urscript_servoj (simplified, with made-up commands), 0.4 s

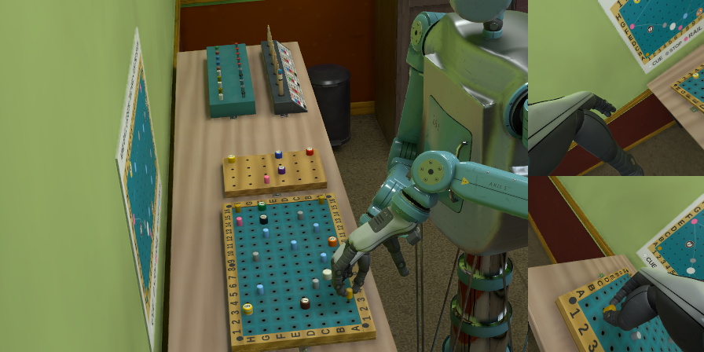R joints 15 -3 -59 99 -22 -82 48, 363 74 82, 6 1 -100, 98 17 6, 4, tips 15 33 124, 16 58 125, 7 45 64. L joints 88 84 -80 129 65 -69 50, 416 344 328, 0 0 -100, -100 0 0, 96, tips 15 12 123, 21 -106 124, 4 -106 125. Torso joints 440. Base. Camera 815 1382 1189, -18 -84 -51, -97 25 -6
right: servoj([0.2597, -0.0592, -1.0226, 1.7299, -0.3799, -1.4226, 0.8442])
right: rq_move(246)
right: set_thumb([0.015, 0.033, 0.124])
right: set_index([0.016, 0.058, 0.125])
right: set_middle([0.007, 0.045, 0.064])
left: servoj([1.5406, 1.4607, -1.4031, 2.2574, 1.1430, -1.2069, 0.8709])
left: rq_move(0)
left: set_thumb([0.015, 0.012, 0.123])
left: set_index([0.021, -0.106, 0.124])
left: set_middle([0.004, -0.106, 0.125])
set_torso([0.440])
set_base([0.000, 0.000, 0.0000])

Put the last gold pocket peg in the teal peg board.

right: servoj([0.3828, -0.0920, -1.1559, 1.5579, -0.3216, -1.3884, 1.0174])
right: rq_move(255)
right: set_thumb([0.016, 0.040, 0.123])
right: set_index([0.017, 0.052, 0.123])
left: servoj([1.5417, 1.4612, -1.4021, 2.2571, 1.1456, -1.2070, 0.8698])
